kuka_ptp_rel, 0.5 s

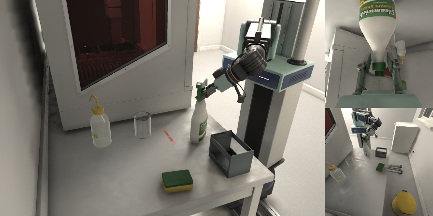R joints -33 89 2 18 -47 -92 93, 535 121 200, 37 -63 -68, 86 50 0, 42. Torso joints 630. Camera 1197 771 646, -51 -71 -48, -81 59 0

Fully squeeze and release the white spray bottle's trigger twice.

PTP_REL {A1 -2.86, A2 -0.26, A3 3.6, A4 3.3, A5 -0.42, A6 -2.40, A7 1.79}
GRIP(39.6)
